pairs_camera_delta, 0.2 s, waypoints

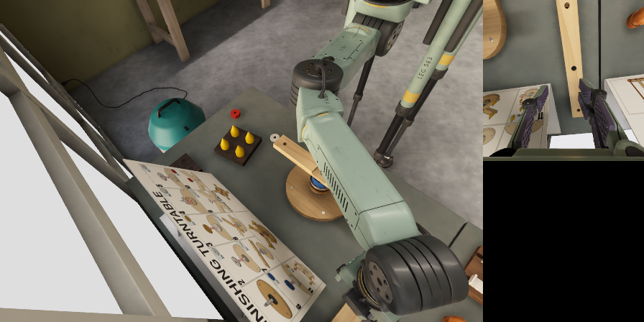R 213 245 480, 13 51 85, 56 67 -49, 54. Base. Camera 661, -14 -53 -84

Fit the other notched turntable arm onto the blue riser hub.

position x=+6 y=+35 z=+0 rotation rx=-1.6 ry=-3.3 rz=-5.3 | base forward=+0 left=+0 turn_left=+0.0
